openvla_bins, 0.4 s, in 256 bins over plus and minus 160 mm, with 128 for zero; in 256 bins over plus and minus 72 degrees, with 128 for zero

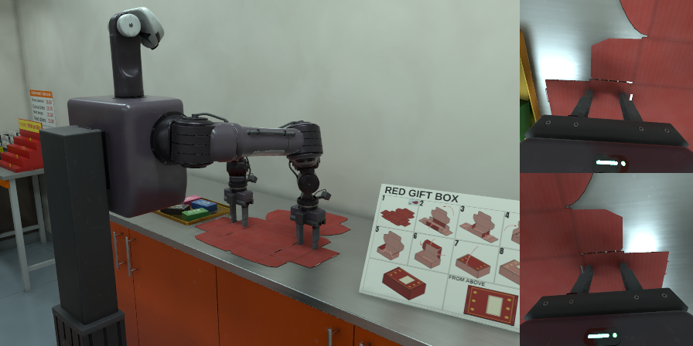R 156 229 1605, 2 97 24, 72 15 -68, 50. L -77 179 1831, 2 97 24, 71 15 -68, 50. Base. Camera 620, -2 -97 -24

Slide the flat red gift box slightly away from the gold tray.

123 132 113 128 128 128 117 123 133 114 128 128 128 116 128 128 128
